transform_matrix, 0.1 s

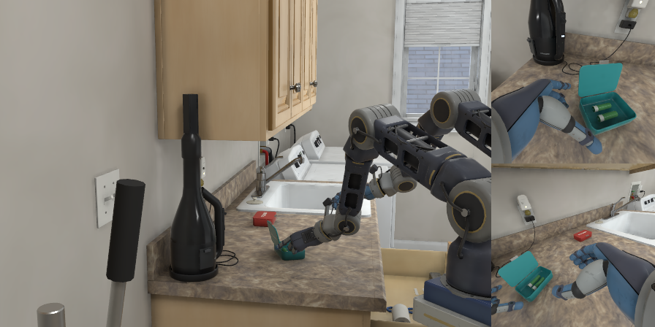R 884 -122 361, 19 80 -57, 97 -23 0, 56, tips 13 5 104, 18 73 105, 3 74 105, -10 74 102. L 873 60 261, 72 -31 -61, -30 -94 12, 74, tips 12 19 99, 19 -98 100, 5 -36 63, -9 -33 56. Camera -394 1073 776, 83 -54 -16, -55 -84 0
right matrix: 0.137 0.972 0.188 0.884 0.555 -0.233 0.798 -0.122 0.820 -0.005 -0.572 0.361; gripper: 0.056; thumb: 0.013 0.005 0.104; index: 0.018 0.073 0.105; middle: 0.003 0.074 0.105; ring: -0.010 0.074 0.102
left matrix: 0.619 -0.304 0.724 0.873 -0.099 -0.945 -0.312 0.060 0.779 0.122 -0.615 0.261; gripper: 0.074; thumb: 0.012 0.019 0.099; index: 0.019 -0.098 0.100; middle: 0.005 -0.036 0.063; ring: -0.009 -0.033 0.056

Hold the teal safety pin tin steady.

left matrix: 0.619 -0.301 0.725 0.882 -0.097 -0.946 -0.310 0.056 0.779 0.122 -0.615 0.240; index: 0.019 -0.100 0.099
